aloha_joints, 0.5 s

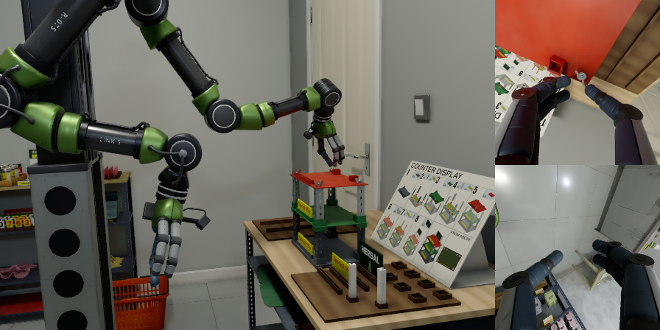R joints 4 -51 129 -1 -96 80, 81 -314 178, -18 -64 -75, 28 -76 58, 42, tips 0 -30 145, 12 29 146, -12 29 147. L joints 1 26 80 -33 -101 -78, 660 271 275, 26 -10 -96, -26 95 -17, 20, tips 0 19 146, 12 -18 146, -12 -18 146. Torso joints 820. Base. Camera 104 -1070 474, 19 97 -14, 98 -20 -3
[0.010, 0.457, 1.395, -0.577, -1.770, -1.354, 0.16, 0.000, 0.019, 0.146, 0.012, -0.018, 0.146, -0.012, -0.018, 0.146, 0.075, -0.887, 2.244, -0.023, -1.677, 1.395, 0.33, 0.000, -0.030, 0.145, 0.012, 0.029, 0.146, -0.012, 0.029, 0.147, 0.820, 0.000, 0.000, 0.000]

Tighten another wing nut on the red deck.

[0.014, 0.441, 1.399, -0.569, -1.760, -1.338, 0.16, 0.000, 0.019, 0.145, 0.012, -0.018, 0.146, -0.012, -0.018, 0.146, 0.075, -0.886, 2.243, -0.023, -1.677, 1.395, 0.33, 0.000, -0.030, 0.145, 0.012, 0.029, 0.146, -0.012, 0.029, 0.146, 0.820, 0.000, 0.000, 0.000]
